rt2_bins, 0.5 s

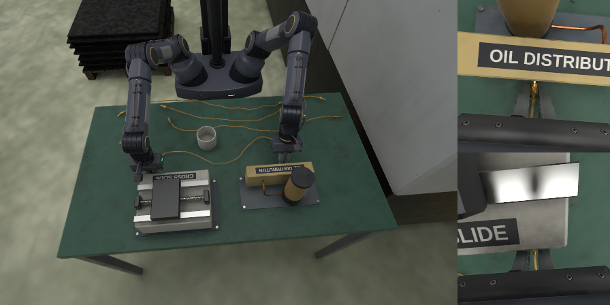R 641 -292 903, 0 1 -100, 0 -100 -1, 12. L 639 229 905, 35 -1 -94, -1 -100 0, 12. Base. Camera 1095 -37 1785, -51 5 -86, 9 100 0

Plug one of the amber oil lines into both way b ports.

0 137 128 128 128 124 128 255 137 128 128 128 123 128 255 128 128 128
